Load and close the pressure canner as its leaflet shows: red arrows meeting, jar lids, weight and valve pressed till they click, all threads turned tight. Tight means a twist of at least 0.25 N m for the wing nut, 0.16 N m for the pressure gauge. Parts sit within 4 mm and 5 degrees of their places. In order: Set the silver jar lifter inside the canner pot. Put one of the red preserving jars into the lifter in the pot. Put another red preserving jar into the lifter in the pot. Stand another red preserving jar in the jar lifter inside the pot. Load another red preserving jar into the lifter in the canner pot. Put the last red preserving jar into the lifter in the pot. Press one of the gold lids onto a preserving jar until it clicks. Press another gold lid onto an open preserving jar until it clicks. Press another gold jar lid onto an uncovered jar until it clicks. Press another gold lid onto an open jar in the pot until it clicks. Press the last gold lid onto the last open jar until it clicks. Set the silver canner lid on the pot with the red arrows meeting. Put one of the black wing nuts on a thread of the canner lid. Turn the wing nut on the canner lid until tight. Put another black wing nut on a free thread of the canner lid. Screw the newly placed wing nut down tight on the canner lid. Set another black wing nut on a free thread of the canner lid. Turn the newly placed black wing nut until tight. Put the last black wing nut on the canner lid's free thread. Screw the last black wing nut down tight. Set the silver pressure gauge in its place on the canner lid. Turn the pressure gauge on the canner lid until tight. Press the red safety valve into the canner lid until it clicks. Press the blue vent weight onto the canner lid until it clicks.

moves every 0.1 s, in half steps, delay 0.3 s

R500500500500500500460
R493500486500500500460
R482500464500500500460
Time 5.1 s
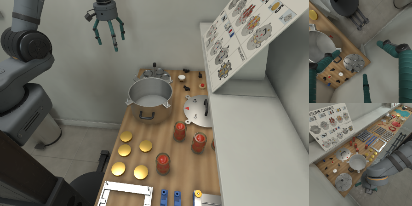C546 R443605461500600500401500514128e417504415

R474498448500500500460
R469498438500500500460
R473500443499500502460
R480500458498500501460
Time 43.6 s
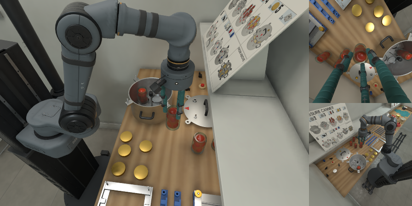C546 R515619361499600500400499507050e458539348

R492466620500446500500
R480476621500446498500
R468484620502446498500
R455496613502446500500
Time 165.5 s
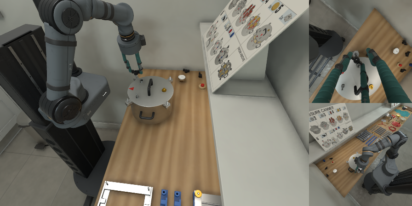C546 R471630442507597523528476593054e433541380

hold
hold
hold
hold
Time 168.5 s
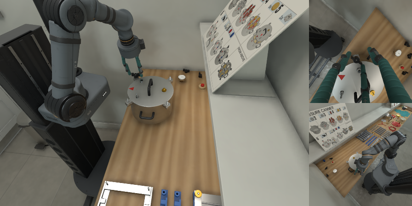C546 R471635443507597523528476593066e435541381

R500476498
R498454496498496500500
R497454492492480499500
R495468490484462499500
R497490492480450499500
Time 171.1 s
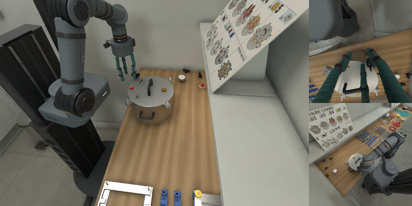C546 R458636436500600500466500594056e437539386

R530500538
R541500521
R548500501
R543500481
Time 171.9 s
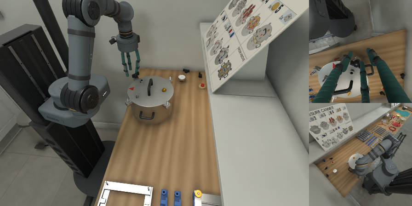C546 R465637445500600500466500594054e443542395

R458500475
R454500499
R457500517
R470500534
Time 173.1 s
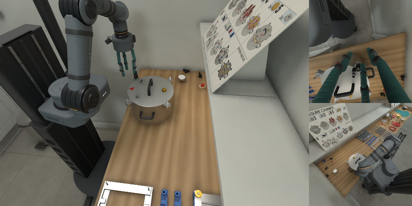C546 R460636447500600499466501594056e441542395

R490500443
R469500454
R460500475
R454500499
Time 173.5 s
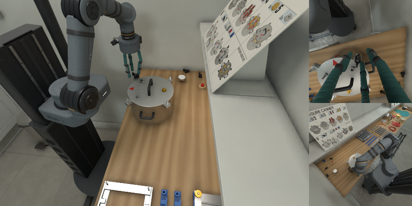C546 R467636442500600501465499594055e442541391

R455500517
R470500534
R487500545
R507500547
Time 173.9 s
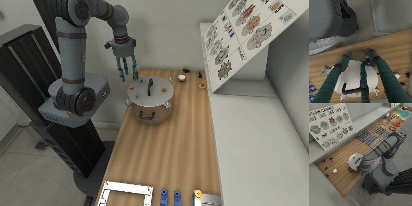C546 R458636436501600500466500594057e436539387

R525500540
R541500523
R550500505
R543500483
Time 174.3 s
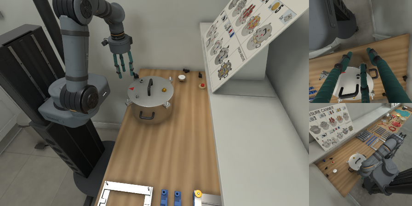C546 R456637445500600499466501594056e440541394

R532500466
R513500455
R494500443
R469500452
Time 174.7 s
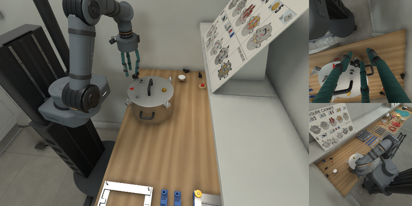C546 R465637445500600500466500594054e443542395

R458500471
R454500497
R457500515
R468500532
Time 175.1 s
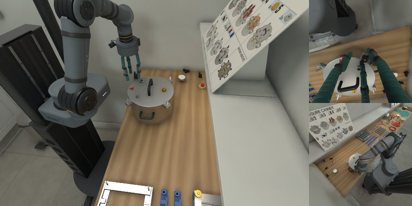C546 R464636436501600501466499594056e440540387

R483500545
R505500548
R525500542
R540500525
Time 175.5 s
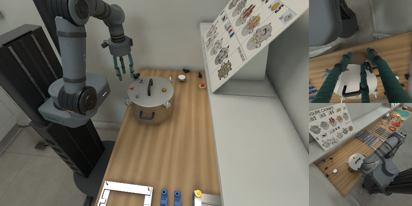C546 R455637440501600500466501594057e437540390

R548500507
R543500485
R534500466
R515500453
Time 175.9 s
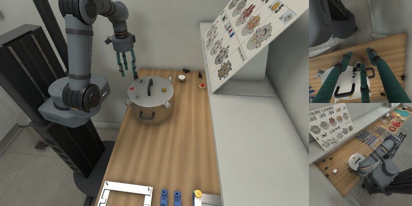C546 R460636447500600499466501594056e441541395

R494500443
R471500450
R460498473
R454500495
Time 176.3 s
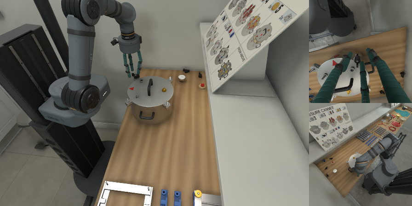C546 R467636442500600501465499594055e443541392

R457500511
R473492508
R492484501
R502476498
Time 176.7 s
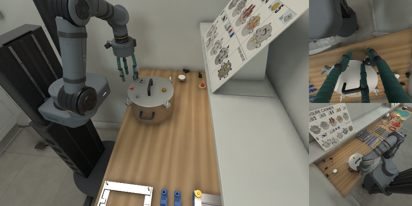C546 R459636435501600500466500594057e438539386

R506474500
R522484505
R540498509
R551504511
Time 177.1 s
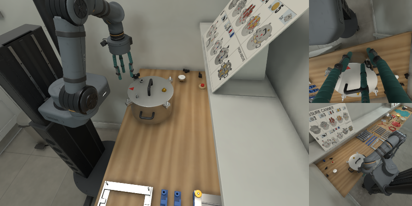C546 R456632436501600500466500594056e437538385

R551504511
R538502509e515514515
R524500506
R510500501
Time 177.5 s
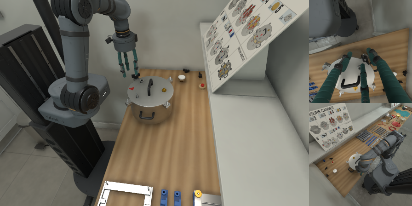C546 R465632438500600500466500594056e442539389

hold
hold
hold
R500522502500502500460
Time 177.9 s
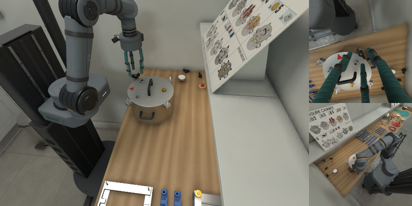C546 R470632439500600500466500594056e443541390

R504540502
R504530500
hold
hold
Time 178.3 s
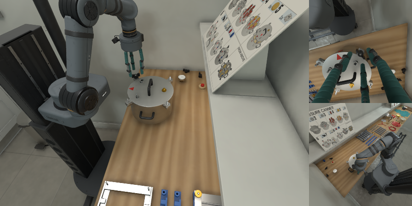C546 R470635440500600500467500594054e444542392

R500498500502506500500
R500500500502526500500
R500500500500548500500
R500500500498556500500
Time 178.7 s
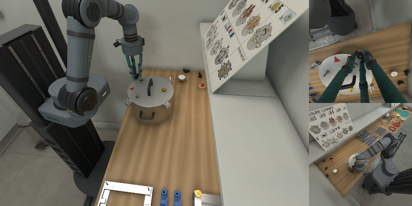C546 R470637439500600500467500594026e444542392

R500500502500560500500
R500500502500562500490
R500500502500560500500
R500500502500550500500
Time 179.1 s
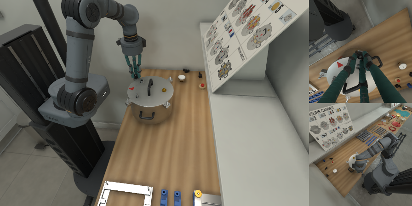C546 R470637439500600500497500600023e443542391

R502500502500534500500
R502500502500518500500
hold
hold
